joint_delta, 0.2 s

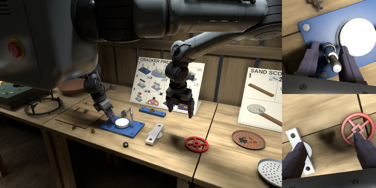R joints 92 62 -122 125 -56 -32 -25, 399 -305 153, 30 -5 -95, -16 -99 0, 84. L joints 78 22 -127 109 -37 -39 -45, 380 54 51, 31 -19 -93, -50 -87 1, 36. Torso joints 765. Base. Camera -368 -486 595, 82 40 -42, 43 -90 -2

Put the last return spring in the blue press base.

R500500500500500500500501 L513506513520472499524518 B500500500
